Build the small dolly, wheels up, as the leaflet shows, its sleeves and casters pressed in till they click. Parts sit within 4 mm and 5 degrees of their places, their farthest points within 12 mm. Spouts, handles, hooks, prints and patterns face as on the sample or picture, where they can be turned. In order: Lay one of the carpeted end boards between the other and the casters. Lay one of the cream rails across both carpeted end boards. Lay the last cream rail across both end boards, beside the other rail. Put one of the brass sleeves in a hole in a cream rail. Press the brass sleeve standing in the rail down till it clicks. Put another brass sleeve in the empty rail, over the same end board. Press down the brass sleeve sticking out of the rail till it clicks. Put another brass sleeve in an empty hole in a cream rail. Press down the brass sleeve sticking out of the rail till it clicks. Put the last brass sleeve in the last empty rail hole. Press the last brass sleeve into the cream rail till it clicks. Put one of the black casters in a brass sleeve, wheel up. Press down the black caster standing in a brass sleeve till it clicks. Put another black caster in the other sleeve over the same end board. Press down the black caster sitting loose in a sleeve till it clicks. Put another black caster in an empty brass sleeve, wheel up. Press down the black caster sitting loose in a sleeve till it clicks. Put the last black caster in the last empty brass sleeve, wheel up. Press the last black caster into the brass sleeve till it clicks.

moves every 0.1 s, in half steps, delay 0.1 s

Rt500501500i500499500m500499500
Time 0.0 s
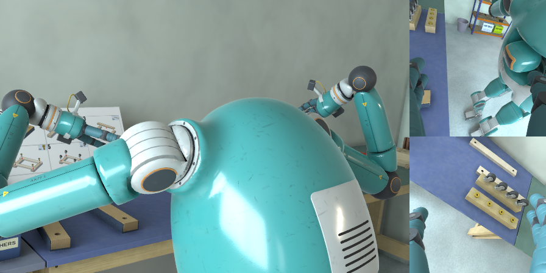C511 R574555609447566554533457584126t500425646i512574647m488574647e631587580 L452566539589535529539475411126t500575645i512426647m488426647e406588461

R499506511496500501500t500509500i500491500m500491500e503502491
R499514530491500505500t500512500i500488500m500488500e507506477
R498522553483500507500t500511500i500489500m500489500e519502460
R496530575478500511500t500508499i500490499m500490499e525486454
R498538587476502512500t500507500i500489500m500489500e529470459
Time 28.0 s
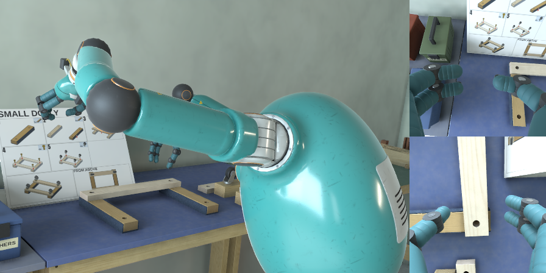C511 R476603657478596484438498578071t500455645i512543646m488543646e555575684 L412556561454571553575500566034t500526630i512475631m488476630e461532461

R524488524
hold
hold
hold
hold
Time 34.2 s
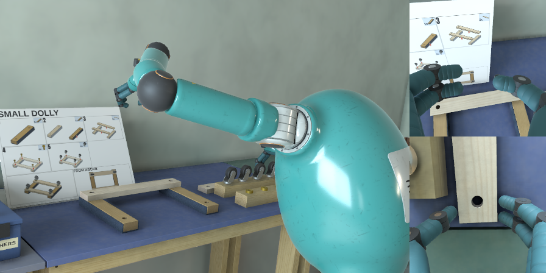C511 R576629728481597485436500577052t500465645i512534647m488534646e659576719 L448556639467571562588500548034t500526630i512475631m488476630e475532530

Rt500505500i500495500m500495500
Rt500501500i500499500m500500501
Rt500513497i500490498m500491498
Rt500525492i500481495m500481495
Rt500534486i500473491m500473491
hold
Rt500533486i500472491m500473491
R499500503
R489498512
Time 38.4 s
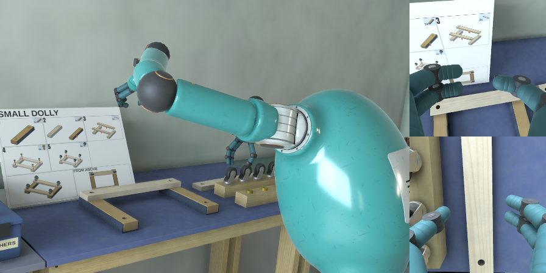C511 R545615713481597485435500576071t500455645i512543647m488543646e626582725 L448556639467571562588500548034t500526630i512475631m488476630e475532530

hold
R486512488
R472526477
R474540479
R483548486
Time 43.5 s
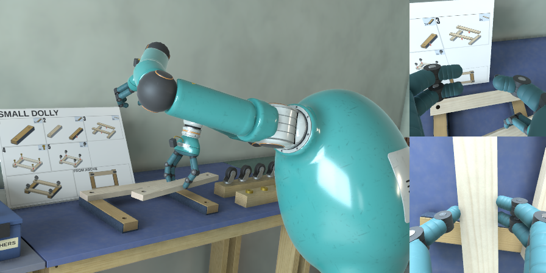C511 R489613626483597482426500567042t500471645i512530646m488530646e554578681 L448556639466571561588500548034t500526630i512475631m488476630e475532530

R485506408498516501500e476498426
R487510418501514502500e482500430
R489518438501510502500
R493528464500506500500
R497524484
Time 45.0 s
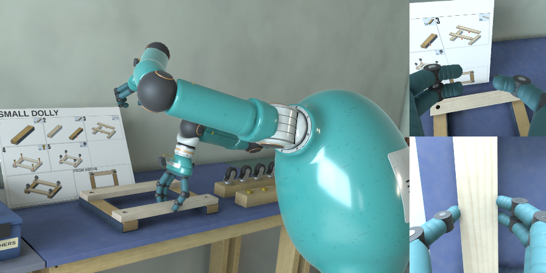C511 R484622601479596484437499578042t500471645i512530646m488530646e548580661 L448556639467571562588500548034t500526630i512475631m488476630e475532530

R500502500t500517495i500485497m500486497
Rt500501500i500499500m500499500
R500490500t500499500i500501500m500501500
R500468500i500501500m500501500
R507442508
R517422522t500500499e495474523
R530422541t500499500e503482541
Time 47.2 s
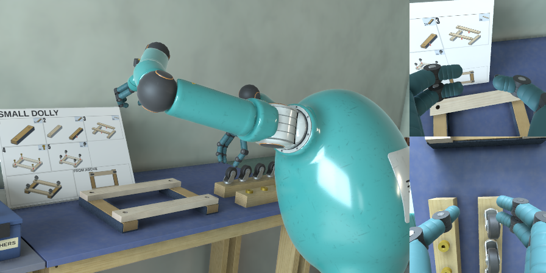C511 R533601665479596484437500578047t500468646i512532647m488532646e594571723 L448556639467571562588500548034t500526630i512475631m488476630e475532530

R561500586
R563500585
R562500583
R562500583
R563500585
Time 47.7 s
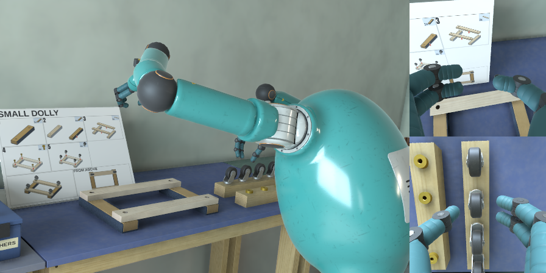C511 R550601688480597484437500578047t500468646i512532647m488532646e625566730 L448556639467571562588500548034t500526630i512475631m488476630e475532530

R563500585e601468487
R563500585
R563502585
R561500586
R561500586
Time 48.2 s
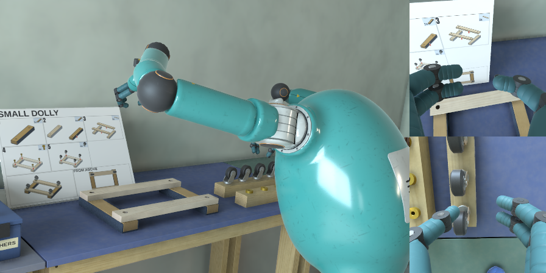C511 R568601711480597484437500578047t500468646i512532647m488532646e653555726 L448556639467571562588500548034t500526630i512475631m488476630e475532530

R560500584501502502500
R558500578e538464475
R553500567502500499500e529506485
R544502553e520524491
R528502535
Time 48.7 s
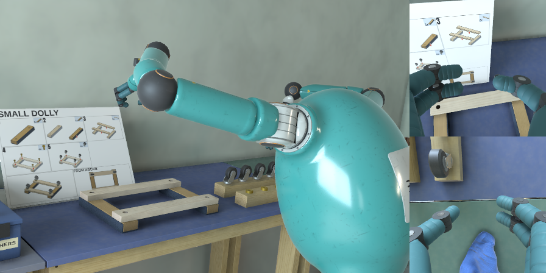C511 R583600733480597484437499578047t500468646i512532647m488532646e666544719 L448556639467571562588500548034t500526630i512475631m488476630e475531530

R511498515
hold
hold
hold
L518510503496506499500
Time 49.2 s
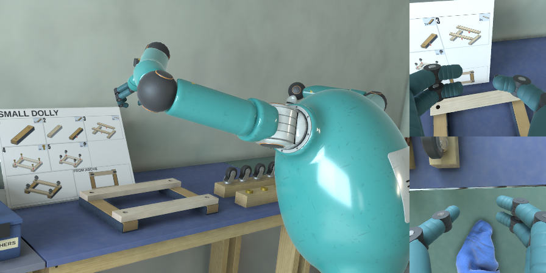C511 R587600737480597485437499577047t500468646i512532647m488532646e668546718 L448556639467571562588500548034t500526630i512475631m488476630e475532530

L539522504491512499500
L561534508485516500500
L576542509481522500500
L585546511480524498500
L588548512480526498500
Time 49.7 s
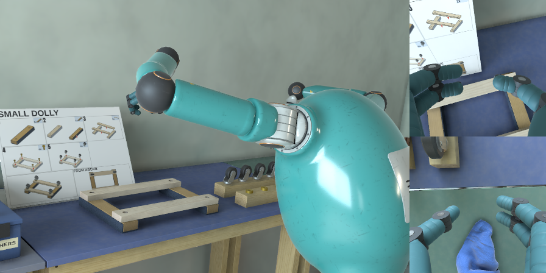C511 R587600737481597485437499577047t500468646i512532647m488532646e668546718 L460563640474577558593504536034t500526630i512475631m488475630e473533533

L588550512479526500500
L587550510479526500500
L587548510479526498500
L588548512479524498500e486508563
L588550512479524498500e491504570
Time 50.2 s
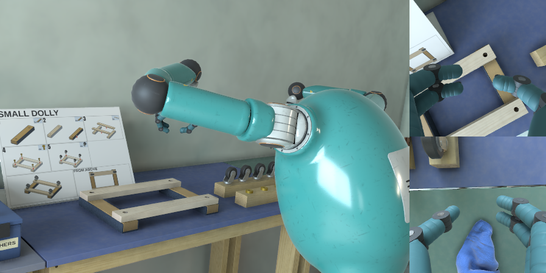C511 R587600737481597485437499577047t500468646i512532647m488532646e668546718 L485577642487588546599508512034t500526630i512475631m488475630e469536545

L588550512479526498500e492510574
L588546512480526498500
L587552510479524498500
L588548512479524498500
L588550514479526498500
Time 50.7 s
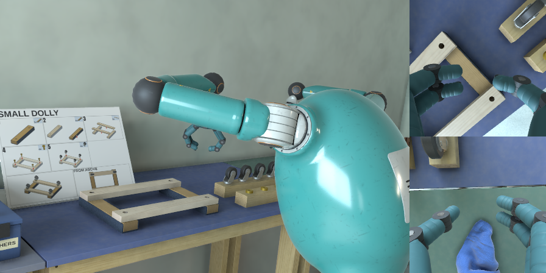C511 R587600737481597485437499577047t500468646i512532647m488532646e668546718 L509591645497595530599507486034t500526630i512475631m488475630e468539567

L588550512479526500500
L588550512481526500500
L588550512480524498500
L585552511480524498500
L581556510481522500500
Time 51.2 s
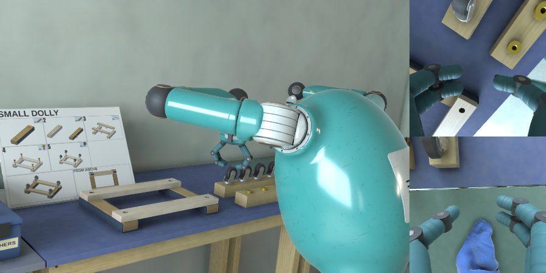C511 R587600737481597485437499577047t500468646i512532647m488532646e668546718 L534605648502599510593502462034t500526630i512475631m488475630e475546594

L570558509483520499500
L546552506489514499500
L520542504
R500500500 L506524500
hold
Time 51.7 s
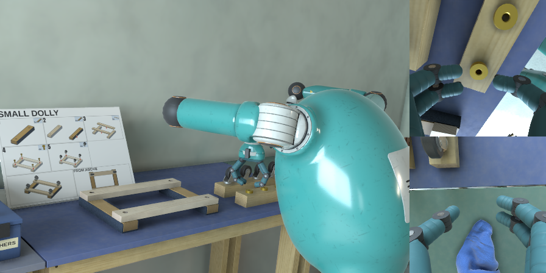C511 R587600737481597485437499577047t500468646i512532647m488532646e668546718 L549619650503600497586496449034t500526630i512475631m488475630e485555610

hold
hold
L500508500499502498500t500496500i500505500m500505500e499498498
L499516498
L497518499t500496500i500505500
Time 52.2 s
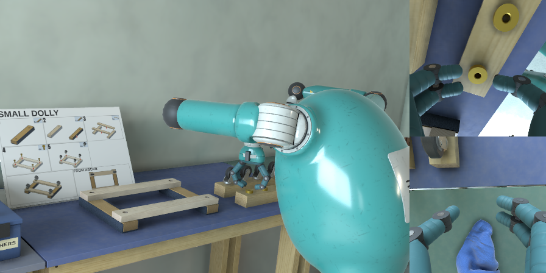C511 R587600737481597485437499578047t500468646i512532647m488532646e668546718 L549621649504600497585495448033t500526630i512475630m488476630e485555610

L500516500t500497499i500505500m500505500
L500508500t500497499i500505500m500505500
Lt500497500i500505500
Lt500497500i500505500m500505500
Lt500496500i500505500m500505500
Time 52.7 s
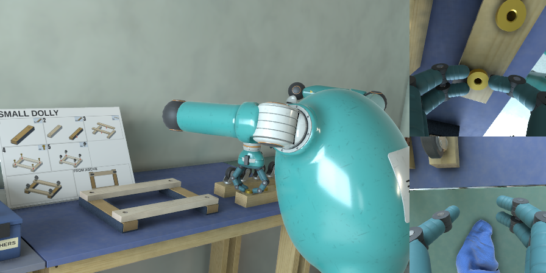C511 R587600737481597485437499578047t500468646i512532647m488532646e668546718 L549624649504600497585495448020t500521629i512483630m488484630e485557610

Lt500501500i500505500m500500501
Li500502500m500499500
L500502500t500493496i500505497m500506497
Lt500486492i500509494m500511494
Lt500489495i500506496m500508496
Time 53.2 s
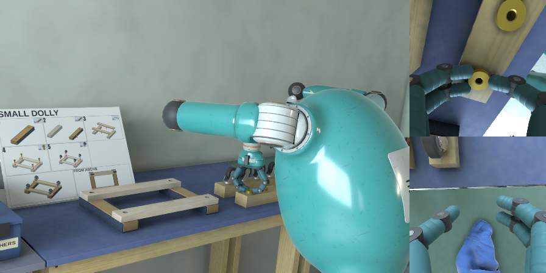C511 R587600737481597485437499577047t500468646i512532647m488532646e668546718 L549624649504600497585495448017t500520629i512487631m488485631e485557610

L500498500t500489495i500508496m500509496
L500480500t500488494i500510495m500511495
L500458500t500487493i500511493m500512493
L496444499500498500500t500486493i500513493m500514493
L484440497500494500500t500485492i500514492m500515492
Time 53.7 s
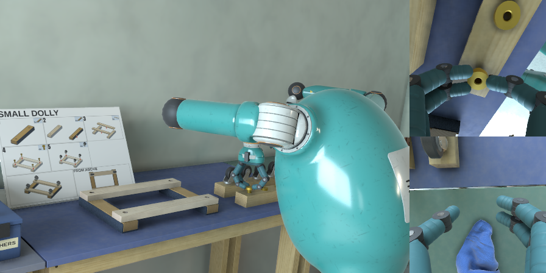C511 R587600737481597485437499577047t500468646i512532647m488532646e668546718 L549619649504600497585495448015t500518629i512486631m488485631e485554610

L457452489500484500500t500483491i500515491m500516491
L430468478500474500500t500481489i500517489m500518489
L414482473500470500500t500481488
L407492471500466500500
L402498470498464501500
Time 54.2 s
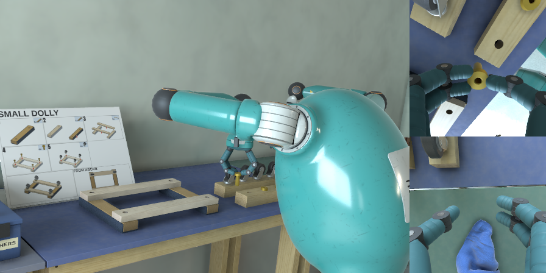C511 R587600737480597485437499577047t500468646i512532647m488532646e668546718 L535608645504600498593495464015t500518629i512487631m488485631e476548597

L400500469498464501500
L398500469500462500500e473488408
L397500468500462500500
L397498468499462503500
L398498469499464503500
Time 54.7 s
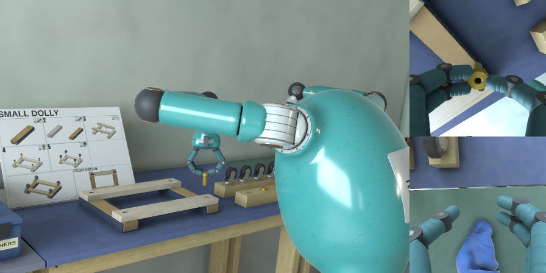C511 R587601737481597485437499578047t500468646i512532647m488532646e668547718 L508608636505600499600495499015t500518629i512487631m488485631e468546572

L398500469500464500500
L396500470500462500500
L398502469500462500500
L398500469501464502500e504492453
L397500468499464503500e504490461
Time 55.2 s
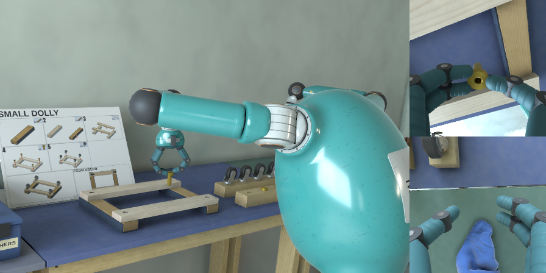C511 R587600737480597485437499578047t500468646i512532647m488532646e668547718 L479608628505600501594495534015t500518629i512487631m488485631e467545554

L397500468498462501500e504492473
L398500469500462500500
L398498469501464502500
L400502469499464503500t500481489i500518488m500519488
L402502470499464503500
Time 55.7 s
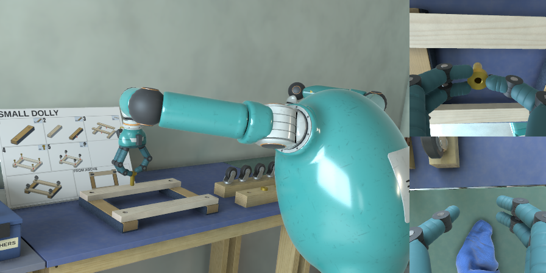C511 R587600737481597485437499577047t500468646i512532647m488532646e668546718 L451608620505600502576495564015t500518629i512487631m488485631e468543547

L407502473501466502500
L416506474501470502500
L437512480500476500500
L458516486498484501500
L479510494499492503500
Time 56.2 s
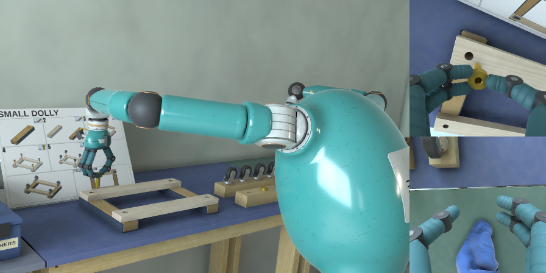C511 R587600737481597485437499578047t500468646i512532647m488532646e668546718 L428610612504600503554495584015t500518630i512487631m488485631e468546549

hold
hold
L500500500
L500504500
L500508500499500498500
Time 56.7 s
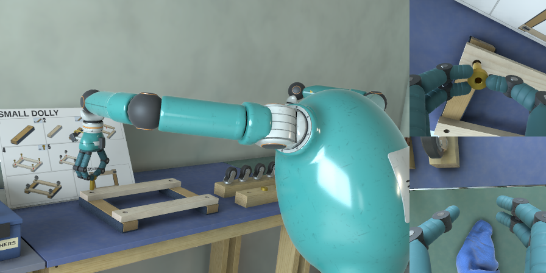C511 R587600737481597485437499577047t500468646i512532647m488532646e668546718 L425611612503600503551496586015t500518630i512487631m488485631e468547550

L502510499
L500510500499500498500
L500510500
L500510500
L500510500
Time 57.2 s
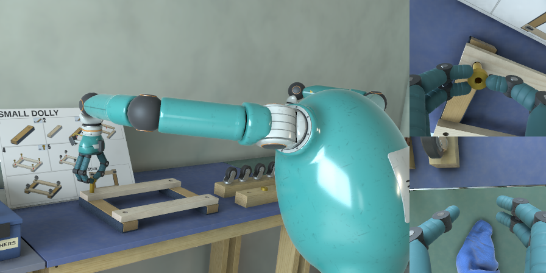C511 R587600737481597485437499577047t500468646i512532647m488532646e668546718 L425614612504600502551496586015t500518630i512487631m488485631e467548551

L500510500
L500510500
L500510500
L500510500
L500510500
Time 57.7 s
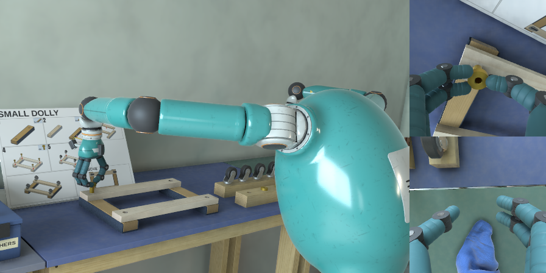C511 R587600737481597485437499577047t500468646i512532647m488532646e668546718 L425617612504600502551496586015t500518630i512487631m488485631e467549551

L501510502
L501510502
L500510500
L500510500
L500512500
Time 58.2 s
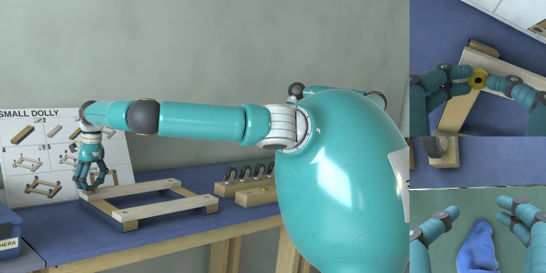C511 R587600737481597485437499577047t500468646i512532647m488532646e668546718 L425620612504600502551496586015t500518630i512487631m488485631e467551551

L500512500
L500510500
L500508500
L500514500
L500518500
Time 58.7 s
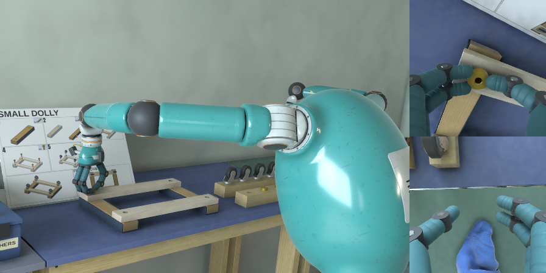C511 R587600737480597485437499577047t500468646i512532647m488532646e668546718 L425622612504600502551496586015t500518629i512487631m488485631e467552552

L498500501t500482490i500518487m500519488
L500500500
hold
hold
hold
hold
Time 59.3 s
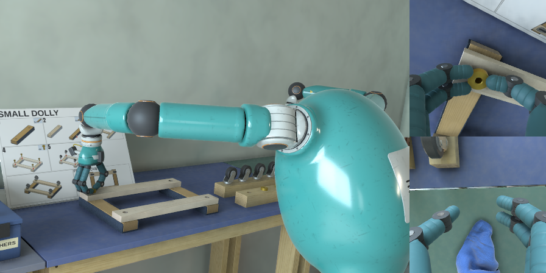C511 R587600737481597485437499578047t500468646i512532647m488532646e668546718 L425622612504600502551496586015t500518630i512487631m488485631e467552552

L500502500t500485492i500515490m500516490
Lt500494498i500506497m500506497
Lt500501500i500499500m500499500
Lt500502500i500498500m500498500
Lt500504500i500496500m500496500
Lt500504500i500495500m500495500
Lt500508501i500491500m500492500
Lt500504500
Lt500502500m500496500
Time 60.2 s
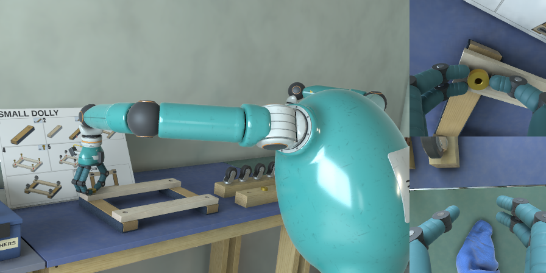C511 R587600737481597485437499578047t500468646i512532647m488532646e668546718 L425622612504600502551496586025t500523630i512481631m488480631e467552552

Lm500499499
Lt500499500
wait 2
L500492500
L499484498
L500482500
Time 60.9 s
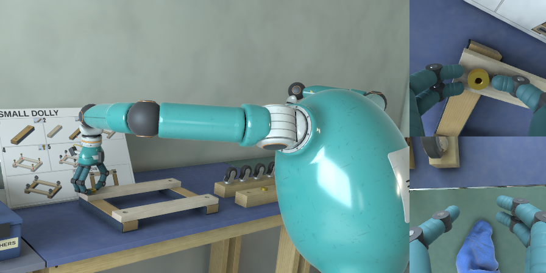C511 R587600737481597485437499577047t500468646i512532647m488532646e668546718 L425621612504600502551496586031t500525630i512476631m488477630e467551552

L501484502
L505490509
L510496520
L514500525
L513502521
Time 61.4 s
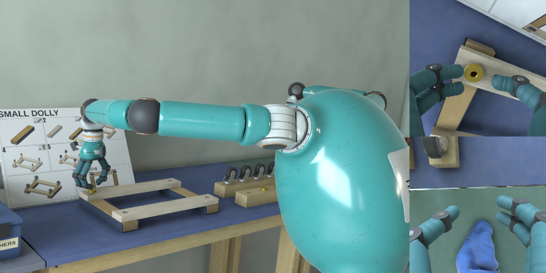C511 R587600737481597485437499577047t500468646i512532647m488532646e668546718 L426618614504600502551496586031t500525630i512476631m488477630e467550552

L508508512
L504518505
L500524500
L497524497
L499530496i500499501m500499501
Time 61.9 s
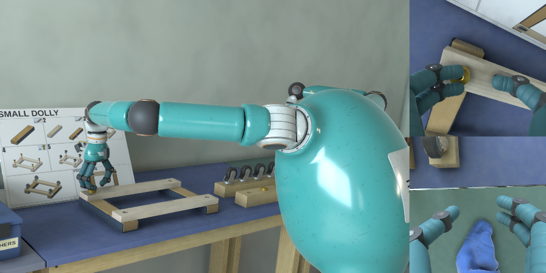C511 R587600737480597485437499577047t500468646i512532647m488532646e668546718 L428620617503600502551496586031t500525630i512477630m488477630e467551554

L499536496
L499536498i500497504m500497504
Lm500496506
Li500495507m500495507
Li500494508m500494508
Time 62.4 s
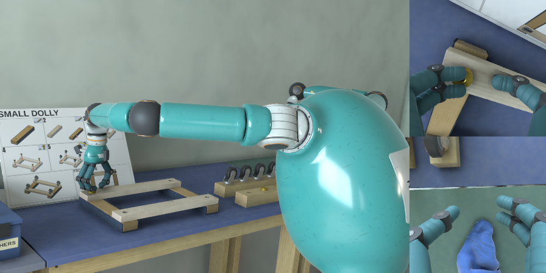C511 R587600737480597485437499577047t500468646i512532647m488532646e668546718 L427621616502600502550497586028t500525630i512480626m488479626e467552554

L500530500t500502500i500491508m500492508
L501516502i500490508m500491508
L506498505t500501500i500490508m500490508
L519478507503506495500i500490507m500491507
L537460509503514497500i500492504m500492504
